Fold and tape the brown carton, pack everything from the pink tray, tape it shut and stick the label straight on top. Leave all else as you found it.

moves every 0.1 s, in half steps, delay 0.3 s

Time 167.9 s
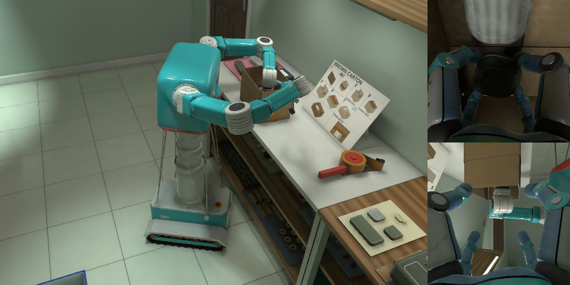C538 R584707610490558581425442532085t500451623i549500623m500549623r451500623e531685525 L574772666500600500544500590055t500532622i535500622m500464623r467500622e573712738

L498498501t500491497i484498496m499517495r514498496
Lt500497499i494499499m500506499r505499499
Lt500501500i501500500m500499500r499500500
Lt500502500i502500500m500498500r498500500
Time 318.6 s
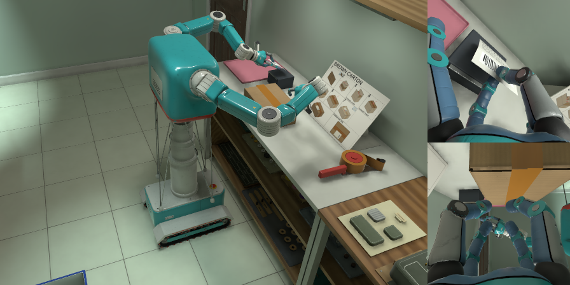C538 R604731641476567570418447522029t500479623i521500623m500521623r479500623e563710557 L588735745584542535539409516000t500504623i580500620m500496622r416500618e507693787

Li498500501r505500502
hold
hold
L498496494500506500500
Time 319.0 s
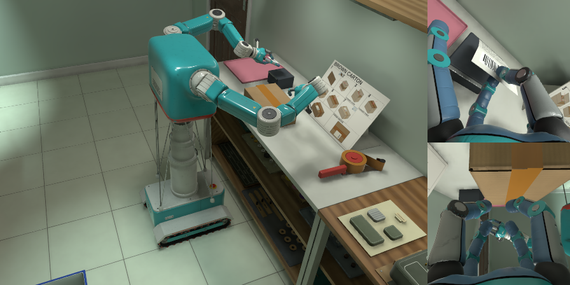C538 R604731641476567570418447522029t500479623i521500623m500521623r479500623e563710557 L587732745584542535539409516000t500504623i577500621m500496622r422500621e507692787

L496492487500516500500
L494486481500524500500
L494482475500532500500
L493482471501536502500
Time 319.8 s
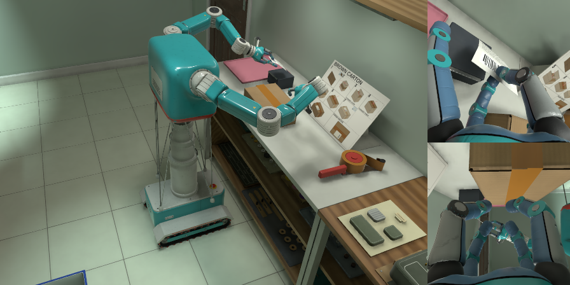C538 R604731641476567570418447522029t500479623i521500623m500521623r479500623e563710557 L586729738589543511543410505000t500504623i576500622m500496622r424500621e501689793

L494484473501536502500
L494484473500536500500
L496484472500534500500
L495484470501534502500
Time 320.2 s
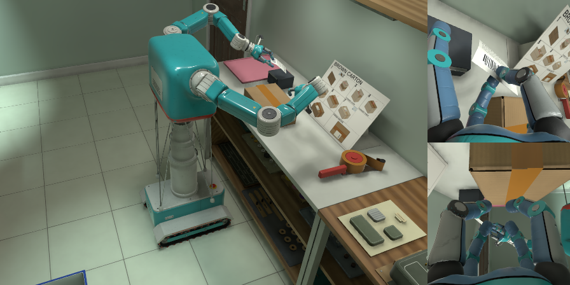C538 R604731641476567570418447522029t500479623i521500623m500521623r479500623e563710557 L585726731589544487543410493000t500504623i576500622m500496622r424500621e497686796

L495488470501536502500
L495492470500536500500
L496494472500536500500m500516490r501500501
L495496470501536502500
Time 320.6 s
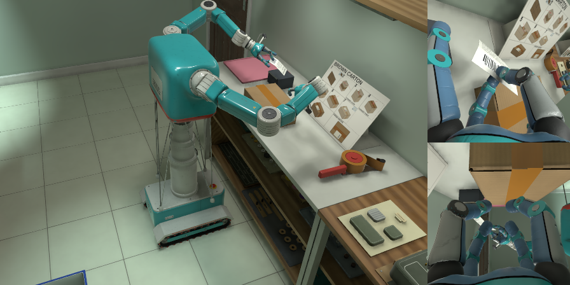C538 R604731641476567570418447522029t500479623i521500623m500521623r479500623e563710557 L584724724582545465541411481000t500504623i576500622m500496622r424500621e495681796

L495496468501534502500
L495496468500534500500
L498496471500536500500
L498496471502536501500
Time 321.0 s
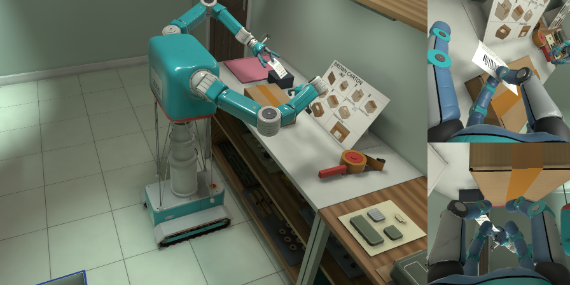C538 R604731641476567570418447522029t500479623i521500623m500521623r479500623e563710557 L583723716568546442534411470000t500504623i576500622m500496622r425500622e496671791

L495496468502534501500
L495496468501534502500
L495496470501536502500
L496496474500530500500
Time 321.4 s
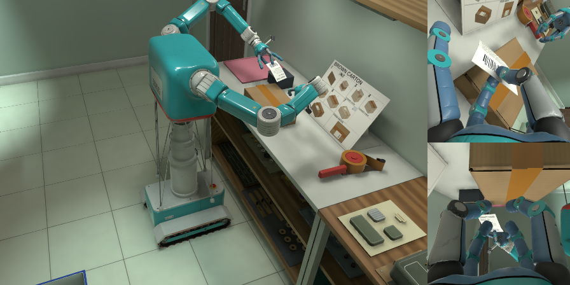C538 R604731641476567570418447522029t500479623i521500623m500521623r479500623e563710557 L583723710552546428526411462000t500504623i576500622m500496622r425500622e501662780

L496498480500522500500
L497498489500514500500e513502481
hold
hold
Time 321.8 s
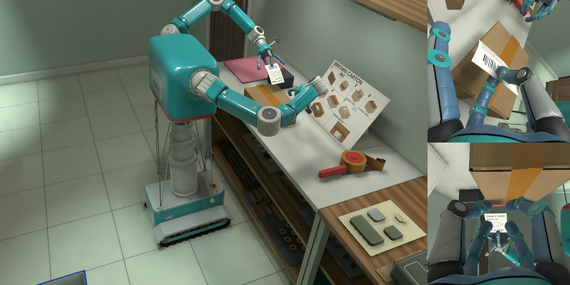C538 R604731641476567570418447522029t500479623i521500623m500521623r479500623e563710557 L581723704534547418517412457000t500504623i576500622m500496622r425500622e506662773

hold
L501498496
L509502468502500501500t500487491
L521506439
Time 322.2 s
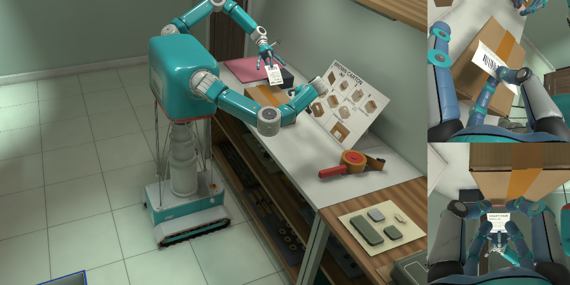C538 R604731641476567570418447522029t500479623i521500623m500521623r479500623e563710557 L581723703530547417516412456000t500504623i576500622m500496622r425500622e507661772

R499498498 L526508425502500501500
R499498502 L526512425504500501500e533512438
R490502524 L522526435e533522444
R480508546 L517542447502500499500
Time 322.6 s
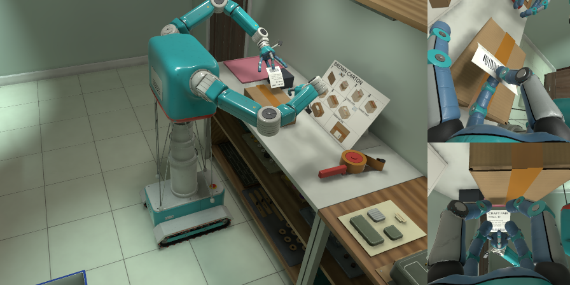C538 R604731641476567570418447522029t500479623i521500623m500521623r479500623e563710557 L584725695529548417516412455000t500504622i576500622m500496622r425500622e512663764

R478510557 L506546479504500501500
R478510557500502500500 L496538507507500502500
R477508555 L491534519512500505500
R477510555 L489534520516500506500
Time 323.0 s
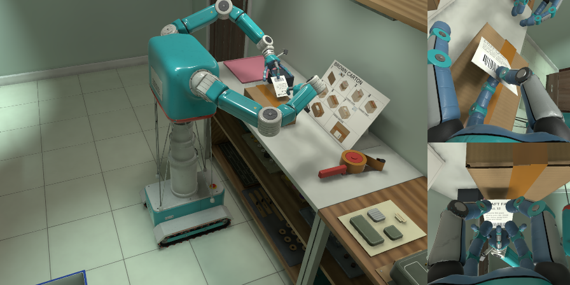C538 R601733649476567570418447522029t500479623i521500623m500521623r479500623e565712560 L589733682529551419517414452000t500504622i576500622m500496622r425500622e518669755

R479514554 L491530517521500506500
R478516553 L493524517523500508500
R480522550 L495514510521500508500
R482528545 L496508507516500506500
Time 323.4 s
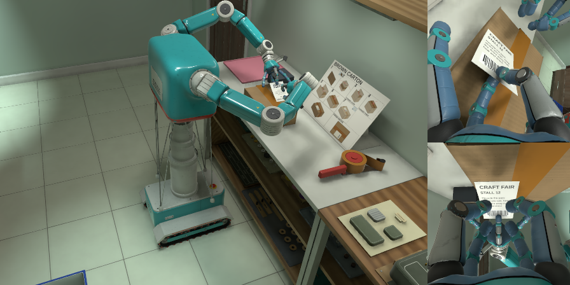C538 R597736661476567570418447523029t500479623i521500623m500521623r479500623e569715565 L587742687526561425520421442000t500504622i576500622m500496622r425500622e519668752

R489530526 L497504505
R495526510 L499498502502500501500
R498522501 L498496501
R498516499
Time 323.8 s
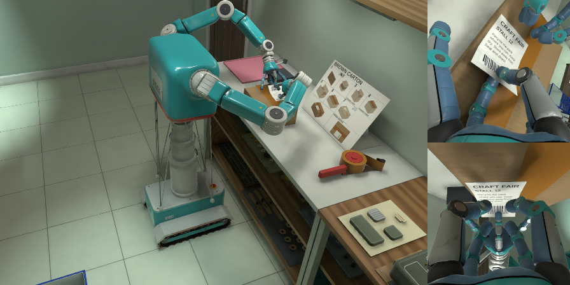C538 R593742670476567571418447522029t500479623i521500623m500521623r479500623e571719570 L587745689524570433523429434000t500504622i576500622m500496623r425500622e519665747

R498510499
R498510499t500498501
Rt500497501i502500501
Rt500496501
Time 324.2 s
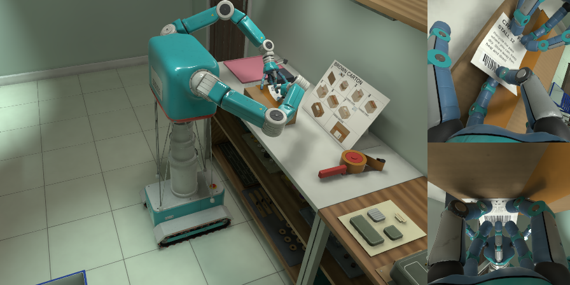C538 R593746671477567571418447522028t500480622i520500622m500521623r479500623e570720570 L587745689523571433523429433000t500504622i576500622m500495623r425500622e519665746

Rt500495502i504500502
Rt500494502i505500502
Lt500490494m500513492
Rt500493503i506500503 Lt500497498m500504498
Rt500492503i507500503 Lt500501500m500499500
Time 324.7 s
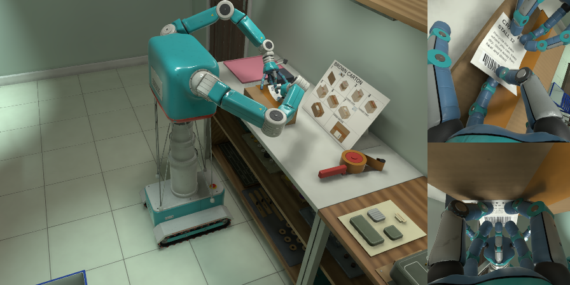C538 R593746671477567571418448522027t500481622i519500622m500521623r479500623e570721570 L587745689523571433523429433000t500504622i576500622m500495623r425500622e519665746

Lt500502500m500498500
Rt500491503i508500503 Lt500503500m500497500
Ri509500503 Lt500504500m500495500
Rt500490503 Lt500512500i510500495m500486500r490500494
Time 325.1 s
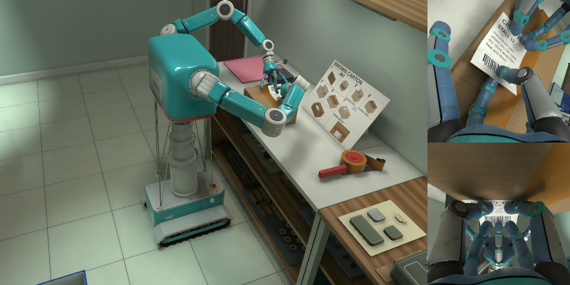C538 R593746671477567571418448522027t500481622i519500622m500521623r479500623e570721570 L587745689523571433523429433000t500506623i576500622m500494623r425500622e519665746

Ri510500503 Lt500513501i512500493m500482500r488500494
Rt500489504 Li511500493m500482499r488500493
Ri511500503 Lt500506501i511500492m500486499r489500492
Rt500488504 Lt500502500i511500491m500490499r494500495
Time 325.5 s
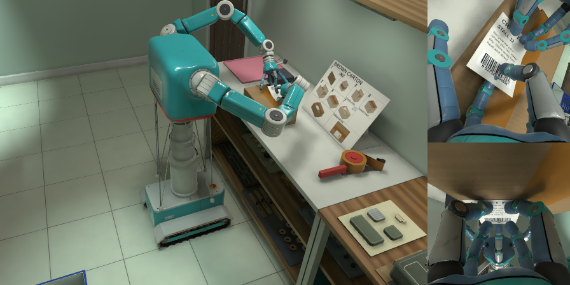C538 R593746671477566571418447522027t500481622i519500622m500521623r479500623e570721570 L587745688523571433523429433023t500518623i585500617m500482623r415500617e519665746

R499510496i511500503 Li510500492
Li506500495r495500496
Rt500488503i511500503 Lm500494501
Rt500487503i512500503 Lt500501500
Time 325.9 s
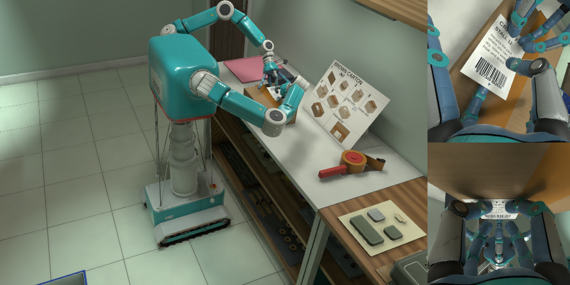C538 R593746671477566571418447522028t500480623i520500623m500521623r479500623e570721570 L587744688523570433523429434032t500521623i593500612m500476622r411500615e519665746

Rt500487504i512500504 L497496511i501500499m500495502
Rt500487504 L494494516m500496502r497500497
Rt500487504i512500504 L493494525m500498502r497500497
L491494532i501500499
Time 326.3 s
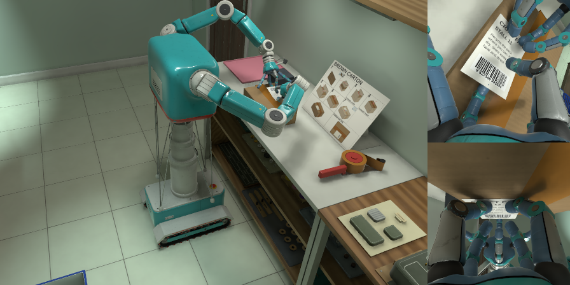C538 R593745671477566571418447522028t500479622i520500623m500521623r479500623e570721570 L586744688523570433523429434034t500522623i596500609m500475623r409500613e518665746

Rt500487503i512500503 L489494539m500499500r497500498
L487492541m500501499
Ri512500502 L487488539m500504499r496500497
L488484537r496500496
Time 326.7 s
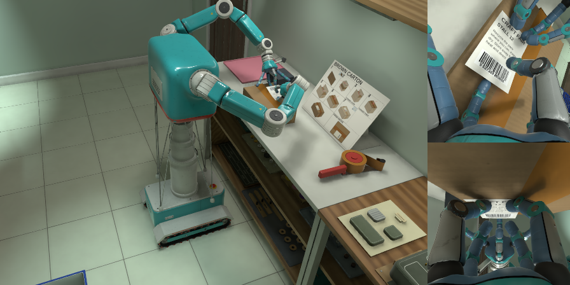C538 R593745671477566571418447522030t500478623i522500624m500521623r479500623e570721570 L584743695523570433523429434035t500522623i595500610m500474624r409500613e517663751

Rt500488503 L490478528
L493474519m500502500
Lr498500498
Rt500489503 L501492502r498500498
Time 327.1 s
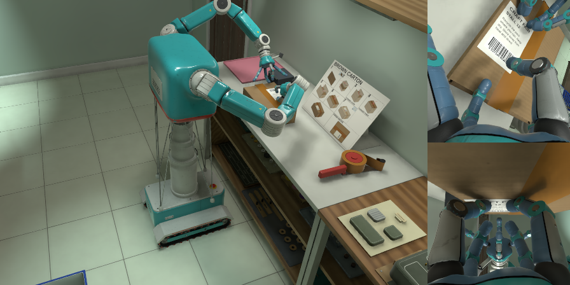C538 R593745671477566571418447522030t500478623i522500623m500521623r479500623e570721570 L582740702523570433523429434031t500522623i595500610m500477623r406500611e513660757

Ri511500502 Lr498500498
Lr498500498
Rt500490503 Lr496500496
Ri510500503
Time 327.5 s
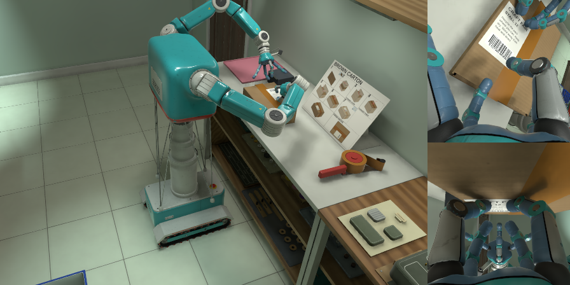C538 R593745671477566571418447522030t500478623i522500623m500521623r479500623e570721570 L581738703523571433523429433030t500522623i595500610m500478623r408500612e512659757

L501500498
hold
hold
Rt500491502
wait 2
Ri509500503 L489504512
R500510494t500492503 L475512528500498500500
L462520541
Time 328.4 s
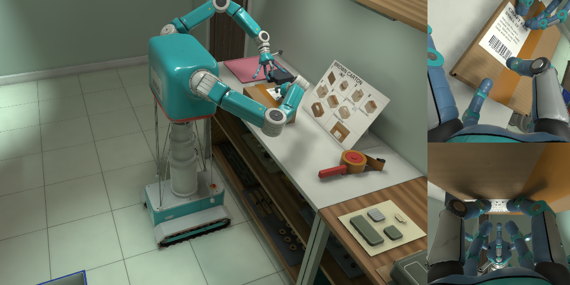C538 R593745671477566571418447522030t500478623i522500623m500521623r479500623e570721570 L581738703523571433523429433030t500522623i595500610m500478623r408500612e513659757

R499510496 L457526544500498500500
Rt500493502 L462536541500498500500
L470546532
L485558513
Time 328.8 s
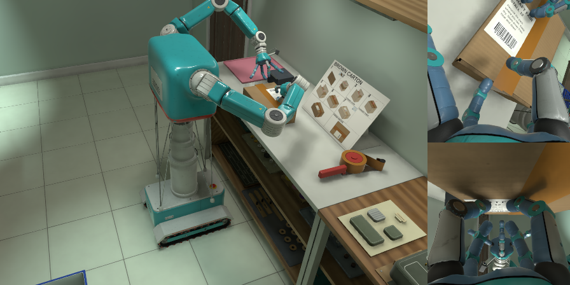C538 R593745671477566571418447522030t500478623i522500624m500521623r479500623e570720570 L574743711524570433524429434030t500522623i595500610m500479623r408500612e509659766

L498564499e521544506
Rt500494502 L503552491502498499500
L505534488
R495510506 L503516491500500500500
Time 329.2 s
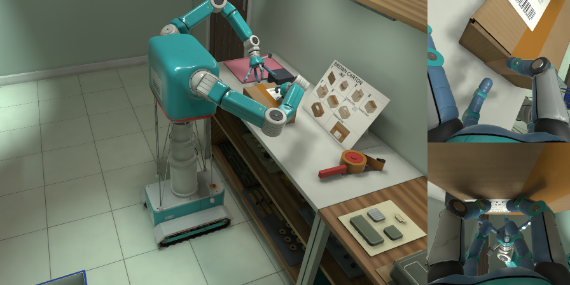C538 R593745671477566571418447522030t500478623i522500624m500521623r479500623e570720570 L570755715525570433524429434030t500522623i595500610m500478623r408500612e510667772

R492510515
R486510529498500501500i508500502
R482512539t500495502
R482512539
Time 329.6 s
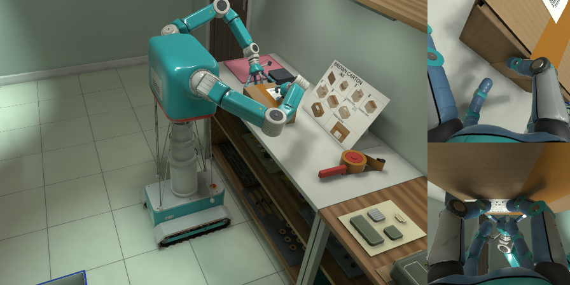C538 R593745671477567571418447523030t500478623i522500624m500521623r479500623e571720571 L571760713525571434525429434030t500522623i595500610m500478623r408500612e512671772

R482512539
R481512541
R482512539
R482512539
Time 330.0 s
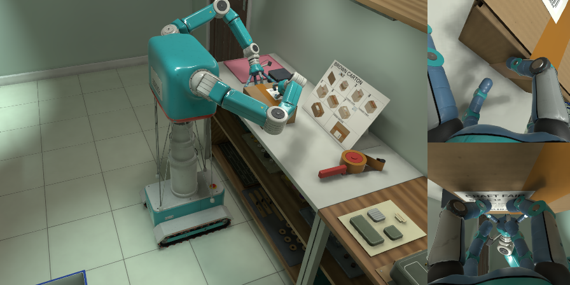C538 R590745680477567571418448523029t500479623i522500623m500521623r479500623e573721577 L571760713525571434525429434030t500522623i595500610m500478623r408500612e512671772

R482510539t500495502i507500502
R482510539
R484510536
R486510529t500496502
